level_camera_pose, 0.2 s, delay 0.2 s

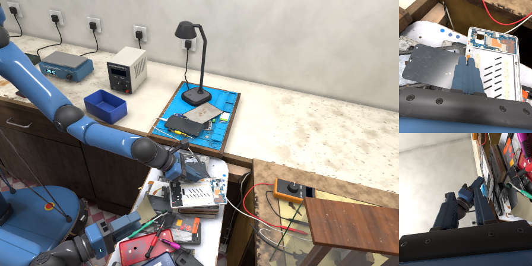R -123 690 404, 81 2 59, -1 100 -1, 30. L 45 746 617, 75 65 11, 14 1 -99, 2. Camera 838, 5 66 75, 100 -8 0
R469672351581502559499600499030 L511687404575565511514501401002

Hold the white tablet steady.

R470675350579503562496600500030 L498676391574567494493499400000
